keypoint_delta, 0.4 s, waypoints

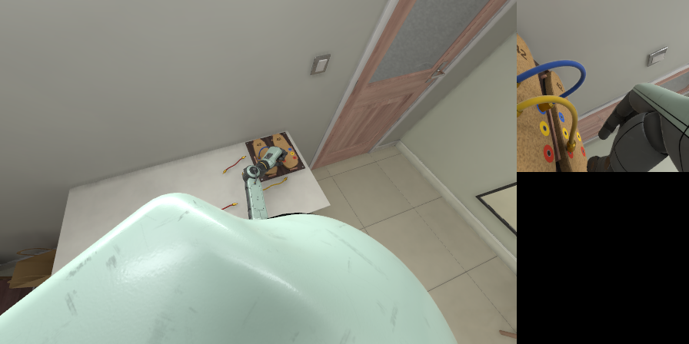R 132 809 552, 64 73 25, 27 -51 82, 16, tips 19 31 149, 20 81 150, 8 53 90, -13 48 79. Base. Head 43 60. Camera 1721, 0 87 50, 100 0 0

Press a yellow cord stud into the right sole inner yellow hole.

R500541524502498505499503498t500501499i500499500m500500500r500500500 B500500500
